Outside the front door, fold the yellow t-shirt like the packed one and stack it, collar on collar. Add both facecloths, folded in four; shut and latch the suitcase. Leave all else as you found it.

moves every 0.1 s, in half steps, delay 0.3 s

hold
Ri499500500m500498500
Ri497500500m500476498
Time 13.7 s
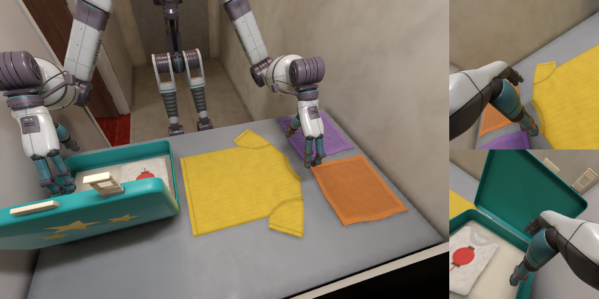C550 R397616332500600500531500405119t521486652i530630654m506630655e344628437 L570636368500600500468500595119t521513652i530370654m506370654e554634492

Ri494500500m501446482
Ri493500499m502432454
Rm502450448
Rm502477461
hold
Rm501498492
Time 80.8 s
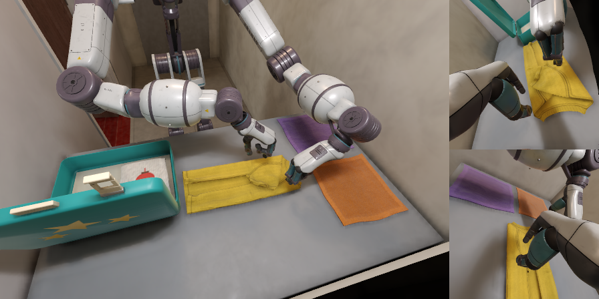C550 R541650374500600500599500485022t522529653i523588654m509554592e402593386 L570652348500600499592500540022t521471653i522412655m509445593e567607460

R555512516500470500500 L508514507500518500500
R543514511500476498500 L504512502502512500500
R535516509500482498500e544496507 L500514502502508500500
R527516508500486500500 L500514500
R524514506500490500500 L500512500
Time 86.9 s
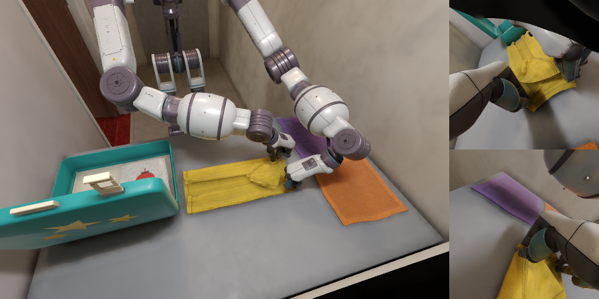C550 R558666380500600500597500524000t522547654i526565655m509554584e424596392 L568667348499600500597501524000t522453654i525434655m509446585e563606455

R520482503m500501498 L518482503
R522478506m500502498 L522478506m500499499
R523476508 L523476508m500499499
R524478506 L526476506
R526476506 L526478506
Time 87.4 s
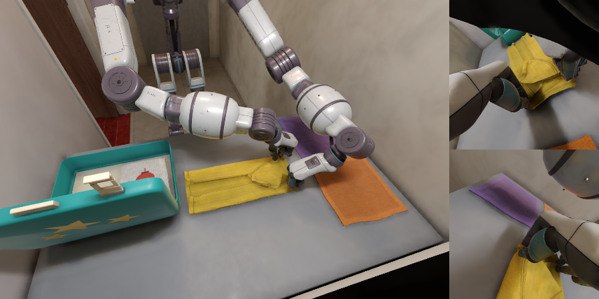C550 R562663381500600500597500524000t522546654i526564655m509555580e428595392 L571665349499600500597501524000t522453654i525434655m509445579e565605455

R528478506 L528480506
R525482508 L525482508
R522484506 L524484506
R520486505 L518488505
R514490503 L512490503
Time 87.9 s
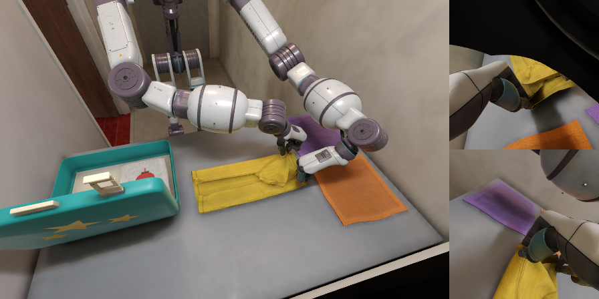C550 R568657382500600501597500524000t522546654i526564655m509556579e434592392 L578658351499600500597501524000t522453654i525434655m509444579e569601456

L506496500
R502500500 L502500500
hold
hold
hold
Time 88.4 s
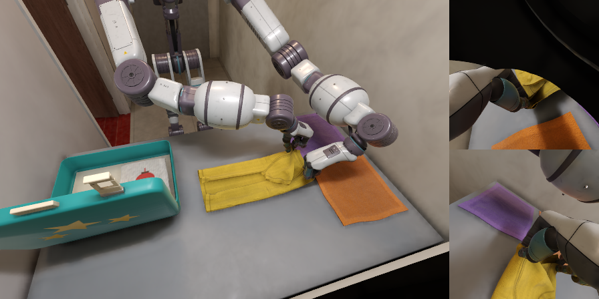C550 R572654383500600500597500524000t522546654i526564655m509556579e437590392 L582656352499600500597501524000t522453654i525434655m509444579e570600456

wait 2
R494488500500500498500 L494488498500500498500
R488474497 L486474497
R484464495500498496500e477484482 L482466497500498496500
R480464497 L480466497
R478466496502500498500 L478466494502498498500
